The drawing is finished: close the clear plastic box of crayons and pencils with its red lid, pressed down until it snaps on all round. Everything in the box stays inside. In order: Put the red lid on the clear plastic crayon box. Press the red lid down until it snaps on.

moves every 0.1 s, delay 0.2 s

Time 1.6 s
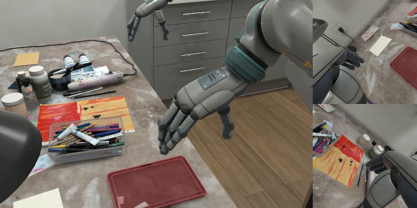C532 R494583488500600500402500483093t515490622i521603619m504605623r487605619l472601598e590523539 L517581355499600500599501517093t515510622i521397619m504395623r487394619l472398598e609570316

hold
Lt500502500i500498499m500499500
Lt500509498i500490495m500494497r500497499l500499500
Lt498518493i500480488m500485491r500491495l499494496
Lt500522487i500476482m500479485r500480487l499489492
Lt502519486i500484486m500480485r500480485l498483485
Lt500510489i500492491m500489490r500485488l498485484
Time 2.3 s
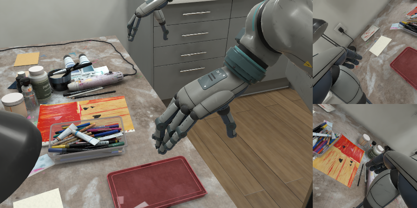C532 R494583487500600500402500483093t515490622i521603619m504605623r487605619l472601598e590523539 L517581354499600500599501517093t514523618i521382612m504385617r487389617l471395596e609570316

Lt500504494i500497495m500494493r500494494
Li500499498r500495495
Lm500498498l499497496
L496502504
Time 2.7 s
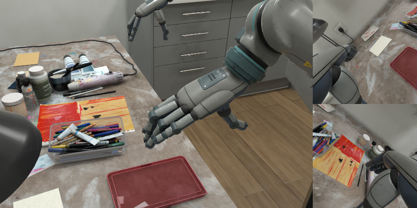C532 R494583487500600500402500483093t515490622i521603619m504605623r487605619l472601598e590523539 L517581354499600500599501517093t515537605i521370599m504369604r487371603l469378580e609570316

L489504511
L481507520501499499500
L474510527502499498500
L469511531
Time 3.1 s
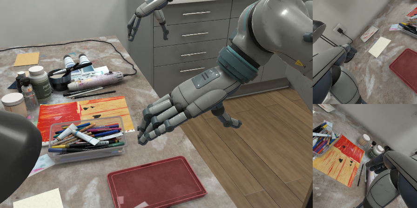C532 R494583487500600500402500483093t515490622i521603619m504605623r487605619l472601598e590523539 L514582358499600500598501517093t515537605i521370599m504368603r487367600l468376577e607568316

L466513534501499499500
L465513536502499499500
L465513536502499499500
L465513536502499499500
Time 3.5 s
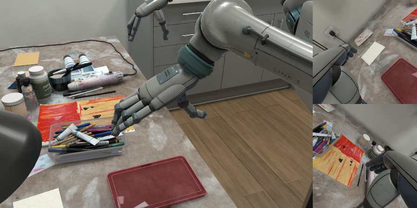C532 R494583487500600500402500483093t515490622i521603619m504605623r487605619l472601598e590523539 L500587372503600502598497519093t515537605i521370599m504368603r487367600l468376577e593557320

L464513537502499499500
L464513537502499500500
L463513537502499500500e463499532
L463513537502499499500
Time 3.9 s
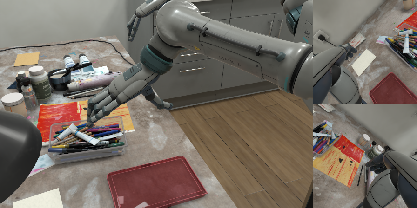C532 R494583487500600500402500483093t515490622i521603619m504605623r487605619l472601598e590523539 L484593388505600505598494520093t515537605i521370599m504368603r487367600l468376577e575549331

L464513536502498499500
L466512534502499500500
L470510531502499500500
L476508525502499500500
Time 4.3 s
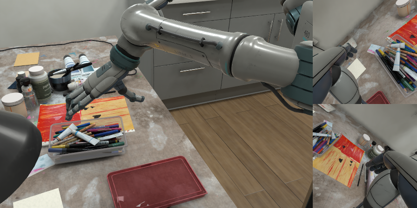C532 R494583488500600500402500483093t515490622i521603619m504605623r487605619l472601598e590523539 L467599405508599508597491521093t515537605i521370599m504368603r487367600l468376577e556549351

L482506518
L489504510
L496501504
hold
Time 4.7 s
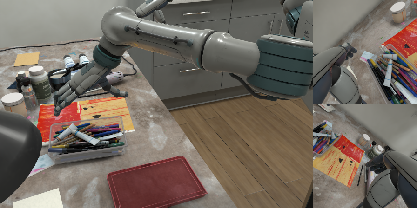C532 R494583488500600500402500483093t515490622i521603619m504605623r487605619l472601598e590523539 L459602413508599510597490522093t515537605i521370599m504368603r487367600l468376577e551551361

hold
L499501500
L496509500
L494520501
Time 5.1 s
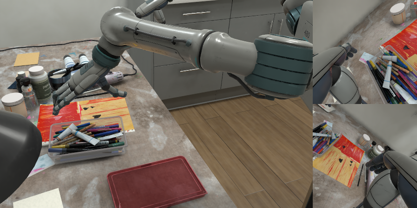C532 R494583487500600500402500483093t515490622i521603619m504605623r487605619l472601598e590523539 L459602414508599510597490522093t515537605i521370599m504368603r487367600l468376577e550551362

L491530501501500501500
L489536501
L488538501
L489536502500499501500
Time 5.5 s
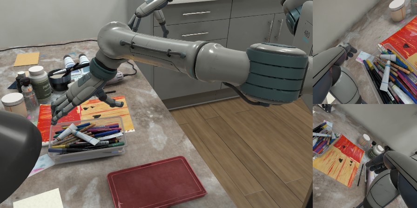C532 R494583487500600500402500483093t515490622i521603619m504605623r487605619l472601598e590523539 L455614414507599511597491522093t515537605i521370599m504368603r487367600l468376577e548557364

L492529502
L494521501
L497511500
hold
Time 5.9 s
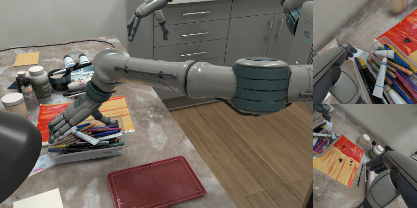C532 R494583488500600500402500483093t515490622i521603619m504605623r487605619l472601598e590523539 L451626415507599511597491523093t515537605i521370599m504368603r487367600l468376577e546563368

L500500500500500501500
hold
hold
hold
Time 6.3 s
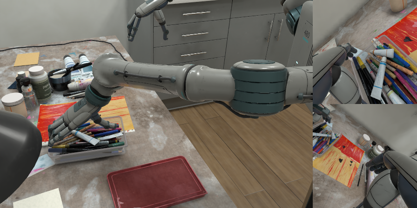C532 R494583487500600500402500483093t515490622i521603619m504605623r487605619l472601598e590523539 L451628415506599511597492523093t515537605i521370599m504368603r487367600l468376577e545564368

L500501500
L501502500
L501504500
L500504500
L499504500
L499503500
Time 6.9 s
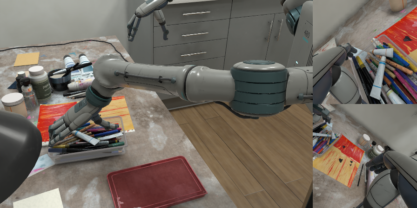C532 R494583487500600500402500483093t515490622i521603619m504605623r487605619l472601598e590523539 L451629415506599511597492523093t515537605i521370599m504368603r487367600l468376577e545565368

L500503500
L500503501
L500503501
L500503501
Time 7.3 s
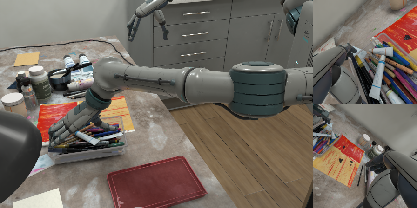C532 R494583487500600500402500483093t515490622i521603619m504605623r487605619l472601598e590523539 L451630415506599511597492523093t515537605i521370599m504368603r487367600l468376577e545565369

L500503500
L500504500
L500504500
L500504500
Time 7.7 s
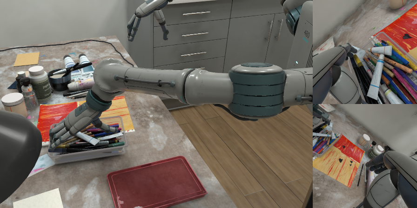C532 R494583487500600500402500483093t515490622i521603619m504605623r487605619l472601598e590523539 L451632415506599511597492523093t515537605i521370599m504368603r487367600l468376577e545566369

L500504500
L500500500
Lm499501501
hold
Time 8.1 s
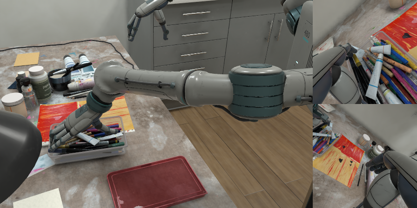C532 R494583488500600500402500483093t515490622i521603619m504605623r487605619l472601598e590523539 L451633415505599511597493523093t515537605i521370599m505367602r487367600l468376577e545567369

L500499500
hold
hold
L502502500
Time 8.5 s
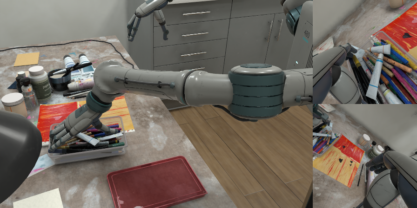C532 R494583487500600500402500483093t515490622i521603619m504605623r487605619l472601598e590523539 L451633415506599511597492523093t515537605i521370599m504368603r487367600l468376577e545566369

L504503501
L506503502
L507502502
L508501501
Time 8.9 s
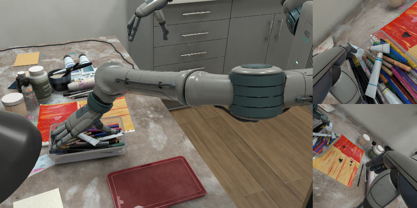C532 R494583487500600500402500483093t515490622i521603619m504605623r487605619l472601598e590523539 L451633415506599511597492523093t515537605i521370599m504368603r487367599l468376577e545566369

L507499501
L506496501
L505492500
L505484499
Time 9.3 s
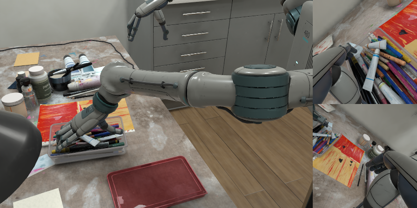C532 R494583487500600500402500483093t515490622i521603619m504605623r487605619l472601598e590523539 L455633416505599511597492523093t515537605i521370599m504368603r487367599l468376577e546565366

L506476499
L508470499
L510468499
L510472500
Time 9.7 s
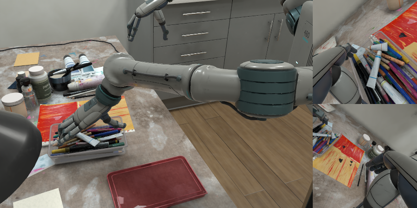C532 R494583487500600500402500483093t515490622i521603619m504605623r487605619l472601598e590523539 L457627416505599511597492523093t515537605i521370599m504368603r487367599l468376577e547561363

L507480499
L504490500
L501497500
hold
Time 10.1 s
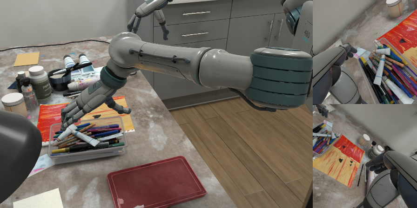C532 R494583487500600500402500483093t515490622i521603619m504605623r487605619l472601598e590523539 L461615416505599511597492523093t515537605i521370599m504368603r487367599l468376577e550555360

hold
Li502506507r498506507l496506508
Ll498509511
Li501506507r499518511l501508509
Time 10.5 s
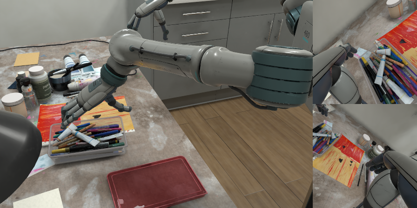C532 R494583487500600500402500483093t515490622i521603619m504605623r487605619l472601598e590523539 L461614416506599511597492523093t515537605i521370599m504368603r487367599l468376577e550554360

Li501507507r500518510l501507507
Li502507506r498519509l496506506
Li504514508r496520507l492510508
Li503519508r497520505l494516510
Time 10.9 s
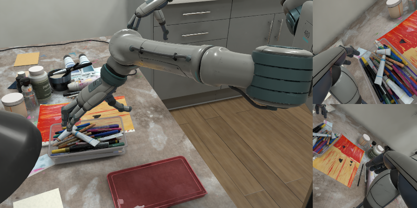C532 R494583487500600500402500483093t515490622i521603619m504605623r487605619l472601598e590523539 L461614416506599511597492523093t515537605i523378609m504368603r486386613l467386589e550554360

Li503519507r500520503l495517510
Li501520505r502520501l500516508
Li499520503r503520500l503516506
Li498520502r502520498l506515505
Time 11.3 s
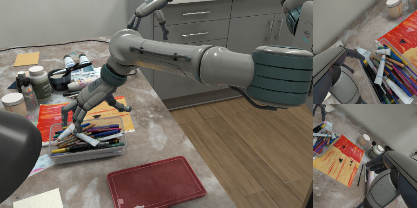C532 R494583487500600500402500483093t515490622i521603619m504605623r487605619l472601598e590523539 L461614416506599511597492523093t515537605i527397618m504368603r483407619l459401599e550554360

Li497519500r502519496l506515503
Li497519498r502519495l506516502
L498499500500500501500i497519497r503518493l506516500
L494498499499501505500i498518495r503517492l506516499
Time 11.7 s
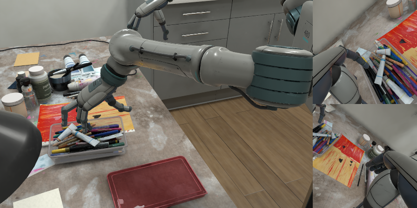C532 R494583487500600500402500483093t515490622i521603619m504605623r487605619l472601598e590523539 L461614416506599511597492523093t515537605i526421621m504368603r485432617l464420606e550554360

L488496497498502510500i498518494r503516490l507515497
L483493496498503515500i498517492r502515489l506515496
L480489497498505519500i497516491r502514488l506514495
L480486501497508522500i497515489r502512487l506514493e504495494
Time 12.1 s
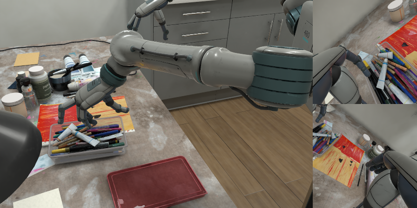C532 R494583488500600500402500483093t515490622i521603619m504605623r487605619l472601598e590523539 L458613415498600509598500521093t515537605i523444616m504368603r489455608l472440606e550554359

L482484507498512524500i498511490r501511486l505513492e504494494
L487483514499516524500i499508492r501509486l505513491e505496492
L494479511496521523500i500504493r501505489l504510491e508493488
L502477505492525522500i500503494r500502491l503507493e513486484
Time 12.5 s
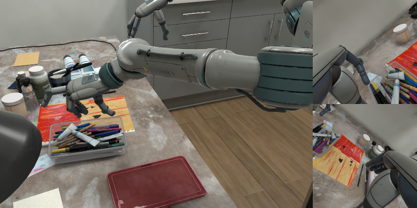C532 R494583487500600500402500483093t515490622i521603619m504605623r487605619l472601598e590523539 L448607416468594508595531508093t515537605i519463604m504368603r491471592l479458598e552553357

L512481501489528519500i500502495r500500493l502504494e516483482
L524494501486530513500i500502494r500499494l502503495e518485481
L534508498484531506500i500501494r500499494l502502495e519487481
L541521492481530500500i500501495r500499494l502502495e520488481
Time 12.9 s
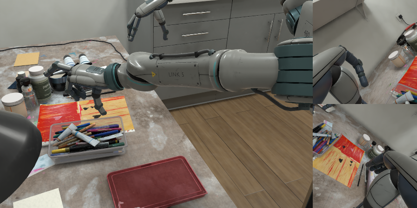C532 R494583487500600500402500483093t515490622i521603619m504605623r487605619l472601598e590523539 L448598419444581514576558471093t515537605i519468596m504368603r492476579l482468589e557547351

L546531483479527495500i500501494r499498494l502501495
L549538474478524491500i500501494l501501495e520490484
L548540467478520489500i500500494l501501495e519493485
L545539462477515487500i500500495l501501495e518495486
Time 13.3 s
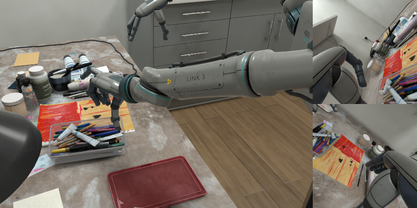C532 R494583488500600500402500483093t515490622i521603619m504605623r487605619l472601598e590523539 L466606416449585514552544427093t515537605i519470589m504368603r492475571l483471584e566542343

L540534461479511488500i500499495l501501494e515496489
L535529461480508490500i500499494l501501494e513496492
L528522466483506491500i500499494l501500494e511497493
L521516472487504493500i500499494l501500494e508499495
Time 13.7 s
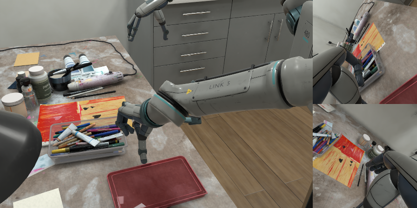C532 R494583487500600500402500483093t515490622i521603619m504605623r487605619l472601598e590523540 L487623399465594495536509407093t515537605i519470582m504368603r491474568l483472578e574540336

L514511481491502495500r500500501l502500494e505499497
L507506490494501497500l502500494e502499499
L502501496l502500494
Ll502499494
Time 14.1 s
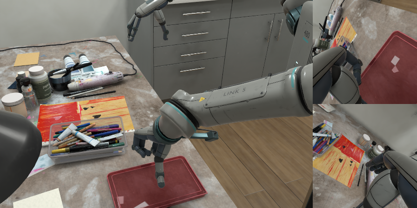C532 R494583487500600500402500483093t515490622i521603619m504605623r487605619l472601598e590523539 L497631386474594478530486405093t515537605i519469574m504368603r492474567l482472573e578539334

Ll501499495
hold
L501503501
L503512501
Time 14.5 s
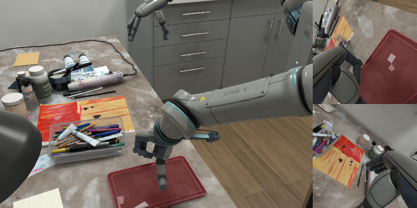C532 R494583487500600500402500483093t515490622i521603619m504605623r487605619l472601598e590523539 L498631385475594476529484406093t515537605i519469574m504368603r492474567l481472567e578539334

L504521501
L504524501
L502520500
L501511500
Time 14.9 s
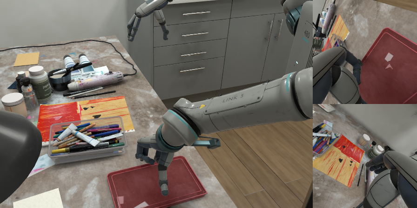C532 R494583487500600500402500483093t515490622i521603619m504605623r487605619l472601598e590523539 L499637386475594476529484406093t515537605i519469574m504368603r492474568l481471565e576540334

hold
hold
hold
hold
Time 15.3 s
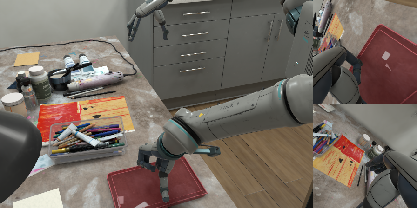C532 R494583487500600500402500483093t515490622i521603619m504605623r487605619l472601598e590523539 L500642386475594476529484406093t515537605i519469574m504368603r492474568l481471565e574541335

L499501499
L499503498500499501500
L500504499
L500503500
L500503500
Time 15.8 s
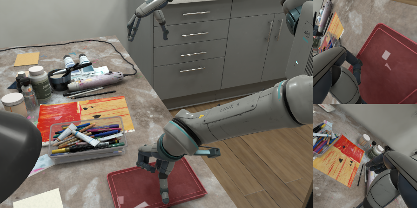C532 R494583487500600500402500483093t515490622i521603619m504605623r487605619l472601598e590523539 L499642385475594476530484406093t515537605i519469574m504368603r492474568l481471565e574542335

L500503500
L500503500
L500504500
L500504500
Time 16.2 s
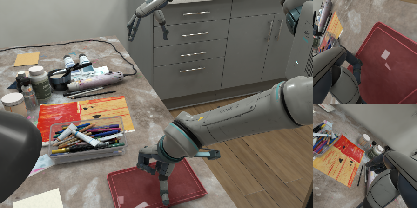C532 R494583487500600500402500483093t515490622i521603619m504605623r487605619l472601598e590523539 L499644385475594476530484406093t515537605i519469574m504368603r492474568l481471565e573542336

L500500500
hold
Lm501500500
hold
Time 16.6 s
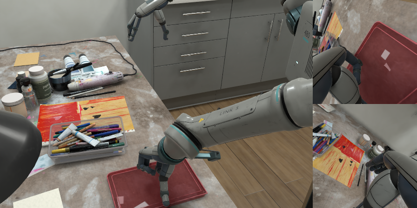C532 R494583487500600500402500483093t515490622i521603619m504605623r487605619l472601598e590523539 L499644385474594476530484406093t515537605i519469574m503368603r492474568l481471565e573542335

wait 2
L501503497
L502505494
L503505492
L503503492
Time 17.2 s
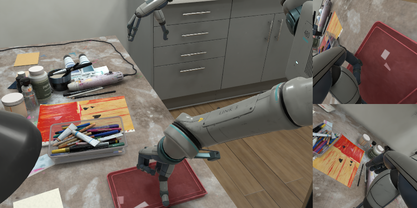C532 R494583488500600500402500483093t515490622i521603619m504605623r487605619l472601598e590523539 L499644385474594476530484406093t515537605i519469574m504367602r492474568l481471565e573542335

hold
hold
L500502499
hold
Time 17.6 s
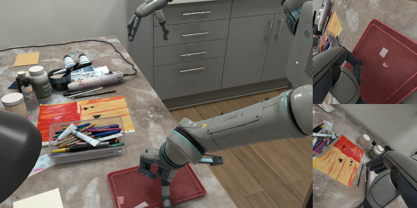C532 R494583487500600500402500483093t515490622i521603619m504605623r487605619l472601598e590523539 L500645383474594477530485406093t515537605i519469574m503364600r492474568l481471565e575544333

Lt501499504
Lt502496508
Lt501496507
Lt501495505
Lt500494504
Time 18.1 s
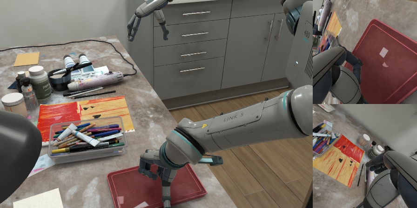C532 R494583488500600500402500483093t515490622i521603619m504605623r487605619l472601598e590523539 L500645383474594477530485406093t516536609i519469574m503364600r492474568l481471565e575544333

Lt501494503
Lt501494503
Lt501495502
Lt500495501
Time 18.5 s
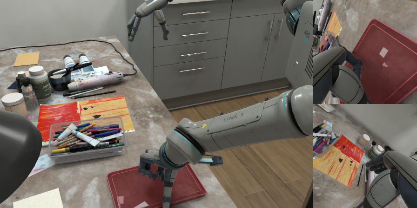C532 R494583488500600500402500483093t515490622i521603619m504605623r487605619l472601598e590523539 L500645383474594477530485406093t517527617i519469574m503364600r492474568l481471565e575544333

Lt500495501
Lt500494500
Lt499493500
Lt498492500
Lt494493500
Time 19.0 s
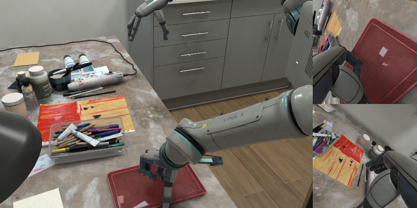C532 R494583487500600500402500483093t515490622i521603619m504605623r487605619l472601598e590523539 L500645382474594476530485406090t518521618i519469574m503363599r492474568l481471565e575544333

Lt492495500
Lt490497500
Lt489500500
hold
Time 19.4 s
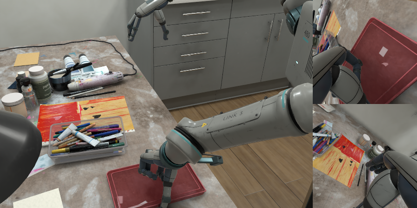C532 R494583488500600500402500483093t515490622i521603619m504605623r487605619l472601598e590523539 L500645382475594476530484406087t514516618i519469574m503360597r492474568l481471565e575543334

hold
Lt500501501
L500500500t503500501
L500498500t505499501
